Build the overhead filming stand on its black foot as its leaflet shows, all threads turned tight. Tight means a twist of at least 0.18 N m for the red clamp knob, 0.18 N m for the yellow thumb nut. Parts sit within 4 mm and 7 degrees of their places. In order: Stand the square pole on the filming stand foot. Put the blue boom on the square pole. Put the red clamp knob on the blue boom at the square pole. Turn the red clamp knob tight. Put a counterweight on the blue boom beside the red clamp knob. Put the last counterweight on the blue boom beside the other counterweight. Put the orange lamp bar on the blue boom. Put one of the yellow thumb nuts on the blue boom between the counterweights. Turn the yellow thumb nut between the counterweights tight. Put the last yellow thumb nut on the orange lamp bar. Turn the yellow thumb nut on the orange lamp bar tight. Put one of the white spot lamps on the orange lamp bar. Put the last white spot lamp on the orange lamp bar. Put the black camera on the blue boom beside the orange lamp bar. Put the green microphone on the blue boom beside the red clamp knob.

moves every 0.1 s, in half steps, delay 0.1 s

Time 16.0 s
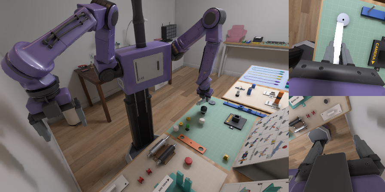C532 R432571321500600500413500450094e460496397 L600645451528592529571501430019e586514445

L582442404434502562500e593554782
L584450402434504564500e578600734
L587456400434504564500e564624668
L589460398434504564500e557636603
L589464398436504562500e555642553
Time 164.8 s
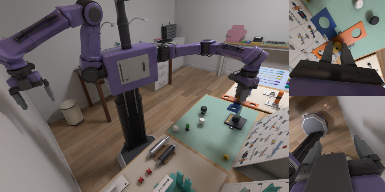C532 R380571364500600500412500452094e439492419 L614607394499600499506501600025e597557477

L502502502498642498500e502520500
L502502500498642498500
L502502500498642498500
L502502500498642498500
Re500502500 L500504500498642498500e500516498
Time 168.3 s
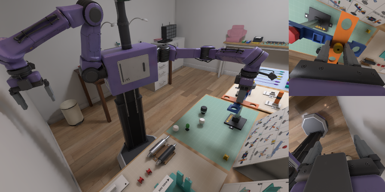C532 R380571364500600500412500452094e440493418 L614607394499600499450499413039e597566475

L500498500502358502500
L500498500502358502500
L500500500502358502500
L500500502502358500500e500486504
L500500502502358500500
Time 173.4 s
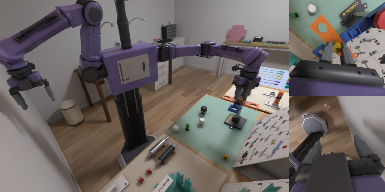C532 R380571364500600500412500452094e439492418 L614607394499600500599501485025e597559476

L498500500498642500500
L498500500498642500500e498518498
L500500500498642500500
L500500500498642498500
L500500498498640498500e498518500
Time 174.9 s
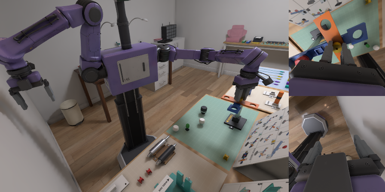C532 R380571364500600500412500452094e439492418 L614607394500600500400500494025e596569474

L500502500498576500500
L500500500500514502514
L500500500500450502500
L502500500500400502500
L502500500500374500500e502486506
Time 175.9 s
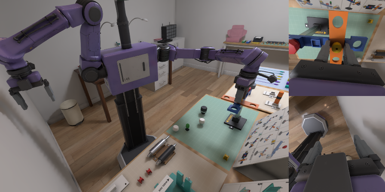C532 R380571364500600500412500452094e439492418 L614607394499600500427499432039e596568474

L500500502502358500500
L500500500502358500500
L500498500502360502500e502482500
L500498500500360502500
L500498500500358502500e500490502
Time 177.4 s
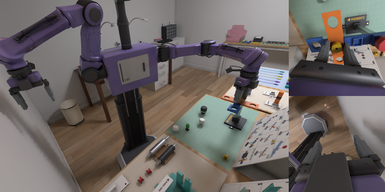C532 R380571364500600500412500452094e440493418 L614607394499600500585501552039e597558476

L500500500500360500500
L500500500500358500500
L500500500500358500500e498484502
L500500500500358502500
L500498500502358502500e498488502
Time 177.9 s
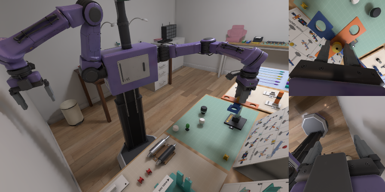C532 R380571364500600500412500452094e439492418 L614607394500600499505501600039e597555476

L500498500502358502500
L500500500502382500500
L498500500500424500500
L498500500
hold
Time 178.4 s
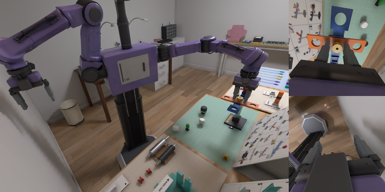C532 R380571364500600500412500452094e439492418 L614607394499600500432500574039e596552476

L500500502500496500500
hold
hold
L500500500
L500500500500500500461
hold
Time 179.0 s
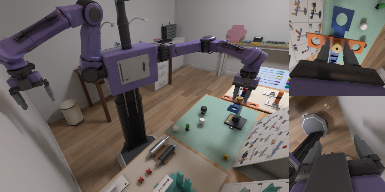C532 R380571364500600500412500452094e439492418 L614607394499600499430500571039e596552476

hold
hold
L500500500500524500500e500506500
L500500500500564500500
L500500500500604500500e502520500
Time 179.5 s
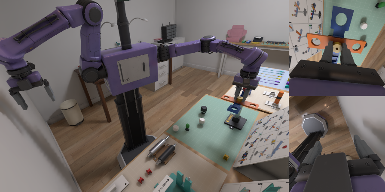C532 R380571364500600500412500452094e439493418 L614607394499600499434500575025e596552476

L500500500498628500500
L500500500498636500500
L500500500498640498500
L500500500498640498500e502518498
L500500500498642498500
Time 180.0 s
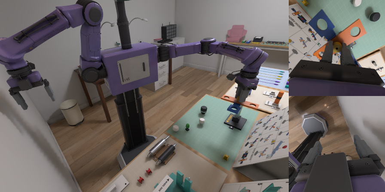C532 R380571364500600500412500452094e439492418 L614607394499600500516501599024e597555476

L500500500498642498500
L500500500498642500500
L500500500498642500500e502518498
L500500498498642500500
L500502498498642500500
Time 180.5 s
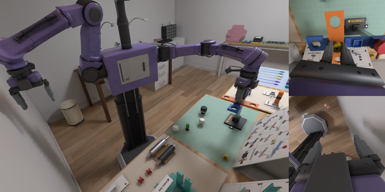C532 R380571364500600500412500452094e439492418 L614607394499600500591501542024e597558476

L500502498498642500500
L500502500498642500500e502518504
L500502500498642500500
L500502500498642502500
L500502500498642502500e498518500
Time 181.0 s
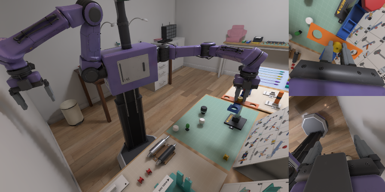C532 R380571364500600500412500452094e439492418 L614607394500600500586500448024e597561475

L500502500498642502500
L500502500498642500500e498522502
Re500498500 L500502500498642500500
L500502500498642500500
L500502500498642500500
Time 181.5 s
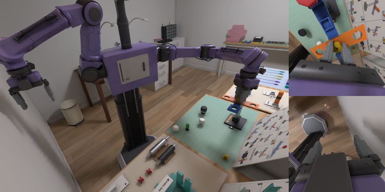C532 R380571364500600500412500452094e439492418 L614607394499600500505500400024e597564475

L500502500498642500500
L500502500498642500500e498518500
L500502500498640500500
L500502500498642500500
L502500500498642500500e498518496
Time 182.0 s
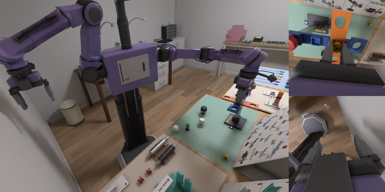C532 R380571364500600500412500452094e439492418 L614607394499600500420499440024e596568475

L502500500498642500500
L500500500498642500500e496526496
L500502498498618498500
L500502498498576500500
L500500500498514500515
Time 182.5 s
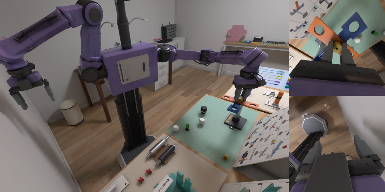C532 R380571364500600500412500452094e439492418 L614608394499600500404499527024e596571474

L500500500500450500500
L500500500500400500500
L500500500500374502500e502486506
L500500500500362502500
L500500500500360502500
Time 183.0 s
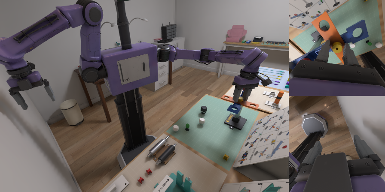C532 R380571364500600500412500452094e439492418 L614608394499600499401499483039e596570474

L500500500502358500500
L500500500502358500500e502484502
L500500500502358500500
L500500500502358502500
L500498500500358502500e502484502
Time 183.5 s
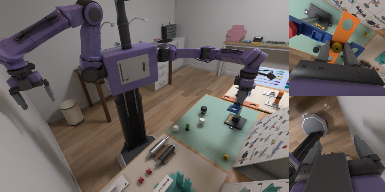C532 R380571364500600500412500452094e439492418 L614608394499600500459499409039e597566475

L500498500500358500500
L498500500502360500500
L500500500502360500500e500484500
L500500500502358502500
L500500502500358502500e502488502
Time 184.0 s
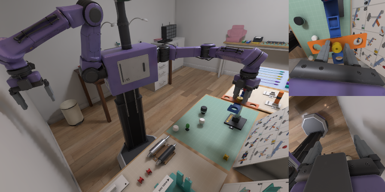C532 R380571364500600500412500452094e440493419 L614608394499600500552500415039e597563475

L500500500500358502500
L500498500500358500500
L500500500502358500500e500488500
L500498500502358500500
L500500500502358502500
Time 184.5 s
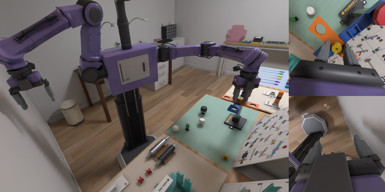C532 R380571364500600500412500452094e439493418 L614608394499600499600501496039e597560476

L500500500500358502500e500488502
L500500500500358502500
L500500502502358502500
L500498500502358502500e500490498
L500498500502360500500
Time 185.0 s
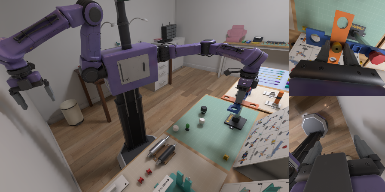C532 R380571364500600500412500452094e439492418 L614608394499600499559501581039e597557476

L500500500502360500500
L500500500500358500500
L500500500500358500500e498486502
L500500502500358500500
L500500500500382502500
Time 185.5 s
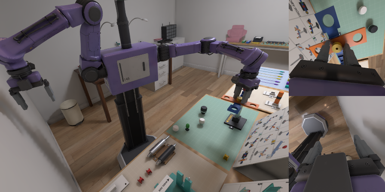C532 R380571364500600500412500452094e439492418 L614608394499600499466500594039e596554476

L500498500500424502500
L500498500500462500500
hold
L498500500
hold
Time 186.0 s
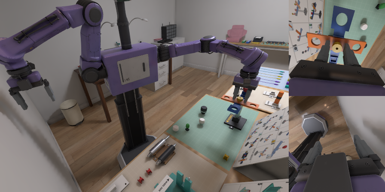C532 R380571364500600500412500452094e439493419 L614607394499600499430500571039e596552476

hold
L500500500500500500461
hold
hold
hold
L500500500500524500500
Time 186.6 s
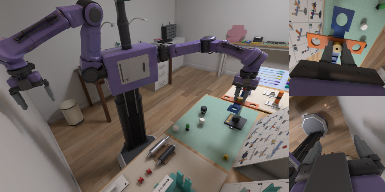C532 R380571364500600500412500452094e439493418 L614608394499600499430500571026e596552476

L500500500500566500500e502514498
L500500500500604500500
L500500500500628500500
L500500500498636500500
L500500500498640498500e502518500
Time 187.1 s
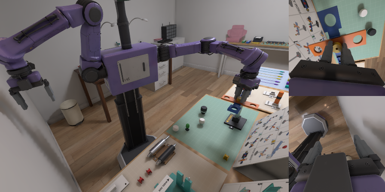C532 R380571364500600500412500452094e439492418 L614608394499600500477500597026e596554476

L500500500498640498500
L500500500498642498500
L500500500498642500500e502518498
L500500500498642500500
L500500500498642500500
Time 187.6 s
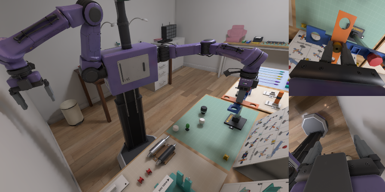C532 R380571364500600500412500452094e439492418 L614608394499600500568501574026e597557476

L500502500498642500500
L500502500498642500500e502520500
L500502500498642500500
L500502500498642500500
L500502500498642500500
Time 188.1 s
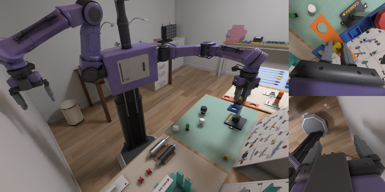C532 R380571364500600500412500452094e439492418 L614608394500600500599500485026e597560476

L500502500498642500500e498516498
L500502500498642500500
L500502500498642500500
Re502500500 L500502500498642500500e500520498
L500502500498642500500
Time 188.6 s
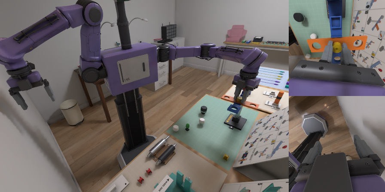C532 R380571364500600500412500452094e439493418 L614608394499600500543500410026e597563475

L500502500498642500500
L500502500498642500500e498522500
L500502498498642500500
L500502498498642500500
L500502498498640500500
